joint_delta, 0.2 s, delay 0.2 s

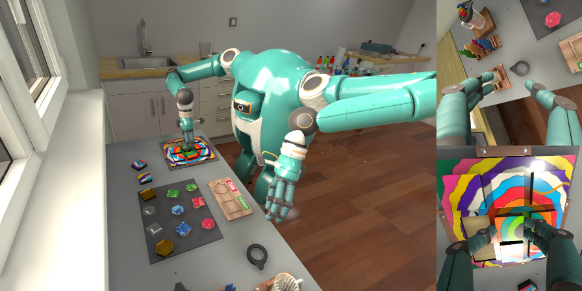R joints 58 59 -58 130 68 -87 0, 334 -152 29, 2 10 -99, 19 98 10, 42, tips 0 -29 145, 12 30 146, -12 30 146. L joints 61 113 -58 140 -112 63 -72, 379 408 165, 42 19 -89, -56 -72 -42, 52, tips 0 35 145, 12 -34 146, -12 -34 146. Torso joints 466. Base. Camera 726 634 598, -49 -68 -54, -83 56 6

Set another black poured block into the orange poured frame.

R499501500500499501499501t500498500i500501500m500501500 Lt500501500i500500500m500500500
